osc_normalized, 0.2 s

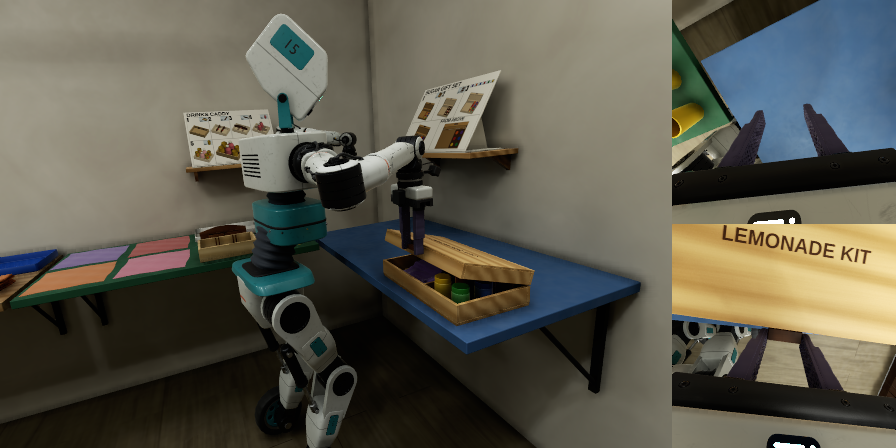R 214 -418 943, 1 0 -100, -19 -98 0, 50. L 445 220 977, -1 0 -100, 91 -40 0, 60. Base. Camera -398 -1081 1234, 49 84 -23, 85 -51 -8

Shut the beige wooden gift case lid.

[-0.032, 0.006, -0.068, 0.000, 0.011, 0.000, 0.38, 0.000, 0.000, 0.000, 0.000, 0.000, 0.000, 0.06, 0.000, 0.000, 0.000]
